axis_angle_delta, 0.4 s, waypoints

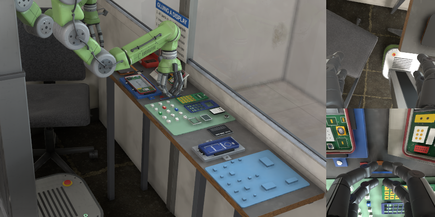R 500 -201 21, 0 -16 -99, 100 2 0, 6, tips 18 -11 146, 18 11 146, -18 11 146, -18 -11 147. L 352 314 78, 0 0 -100, 12 -99 0, 126, tips 18 74 147, 18 -74 147, -18 -74 147, -18 74 147. Base. Camera -405 -1746 961, 43 76 -49, 88 -47 5

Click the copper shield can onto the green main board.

right position: 0.0 0.0 -0.4; gripper: 0.3; thumb: 0.0 0.3 0.0; index: 0.0 -0.2 0.0; middle: 0.0 -0.2 0.0; ring: 0.0 0.3 0.0
left position: 0.0 0.0 0.0
base: 0.0 0.0 0.0
